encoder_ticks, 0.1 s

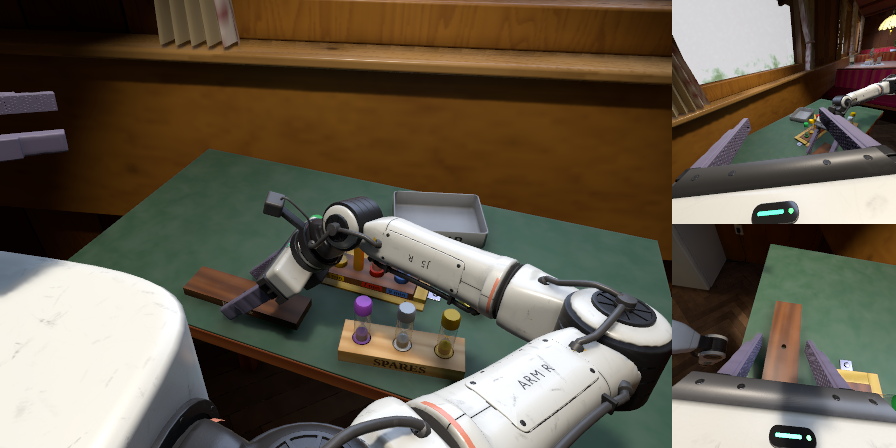R joints 75 48 -86 109 -84 46 -26, 459 -30 19, 12 68 -72, 98 -18 0, 80. L joints 22 38 23 139 -92 75 0, 423 177 313, 65 -75 -13, -75 -66 2, 128. Torso joints 260. Base. Camera -40 -273 563, 78 15 -60, 19 -98 0
2900,2591,1074,3287,1094,2573,1749,80,2302,2478,2307,3634,996,2901,2043,128,260,0,0,2048

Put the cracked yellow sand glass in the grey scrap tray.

2926,2597,1093,3295,1116,2602,1758,42,2302,2478,2307,3634,996,2901,2043,128,260,0,0,2048
